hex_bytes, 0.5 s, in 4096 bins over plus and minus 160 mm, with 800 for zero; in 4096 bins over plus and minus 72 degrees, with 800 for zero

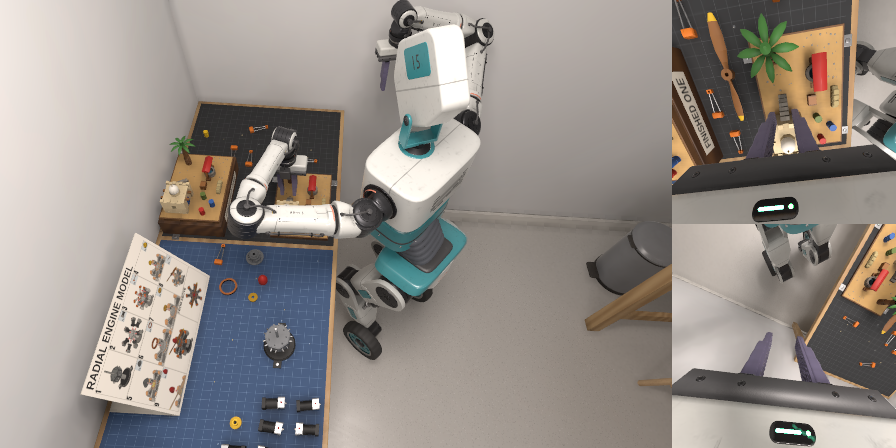R 228 1005 1183, -1 100 0, -97 -1 -23, 43. L -111 1212 878, 0 100 0, 100 0 -5, 30. Base. Camera 1314, 4 85 53, 100 -4 0

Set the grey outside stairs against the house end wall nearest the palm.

800800800800800800A967FC7FF5687FF8047FFC4B800800800
